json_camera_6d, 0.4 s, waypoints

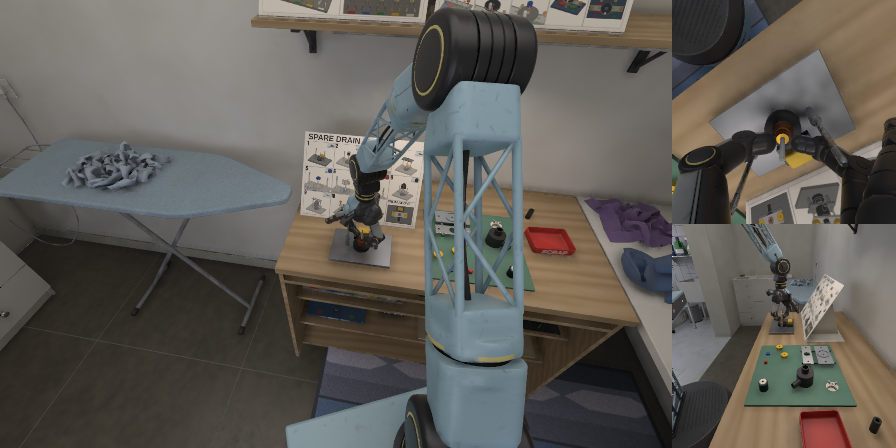R 84 45 1056, 0 71 71, -71 -50 50, 17, tips 0 -22 158, 30 125 157, 0 19 160, -30 124 158. Camera 1638, 0 -70 -71
{"arm": {"position": [0.084, 0.045, 1.056], "rotation": [-0.708, 0.499, -0.500, -0.706, -0.503, 0.498], "gripper": 0.017, "thumb": [0.000, -0.022, 0.158], "index": [0.030, 0.125, 0.157], "middle": [0.000, 0.019, 0.160], "ring": [-0.030, 0.124, 0.158]}}

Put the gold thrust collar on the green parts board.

{"arm": {"position": [0.084, 0.045, 1.056], "rotation": [-0.708, 0.499, -0.500, -0.706, -0.503, 0.498], "gripper": 0.005, "thumb": [0.000, -0.017, 0.158], "index": [0.030, 0.125, 0.157], "middle": [0.000, 0.011, 0.160], "ring": [-0.030, 0.125, 0.157]}}
